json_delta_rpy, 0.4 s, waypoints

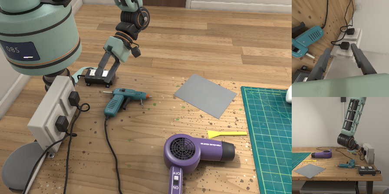R 324 399 124, 79 -36 -50, 46 -21 87, 55. Camera 845 628 629, -67 -11 -74, -14 99 -2

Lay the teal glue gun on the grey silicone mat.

{"arm": {"position": {"x": -7.4, "y": 20.9, "z": 7.7}, "rotation": {"roll": 9.4, "pitch": 13.1, "yaw": 9.0}}}
